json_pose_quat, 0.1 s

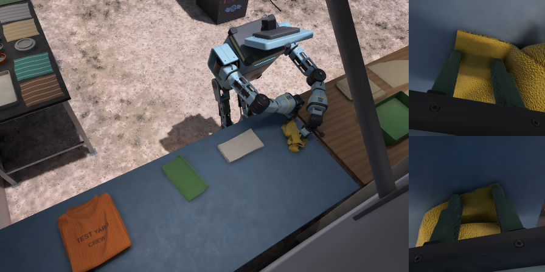R 431 95 816, 0 0 -100, -17 98 0, 38. L 602 89 816, 0 0 -100, 3 -100 0, 38. Base. Camera 1059 -1100 2323, -45 34 -83, 53 85 6
{"right": {"position": [0.431, 0.095, 0.816], "rotation": [0.000, 0.088, -0.996, 0.000], "gripper": 0.038}, "left": {"position": [0.602, 0.089, 0.816], "rotation": [0.002, -1.000, -0.013, -0.002], "gripper": 0.038}, "base": [0.000, 0.000, 0.000]}

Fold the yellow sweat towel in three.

{"right": {"position": [0.431, 0.094, 0.814], "gripper": 0.035}, "left": {"position": [0.602, 0.088, 0.815], "gripper": 0.035}}
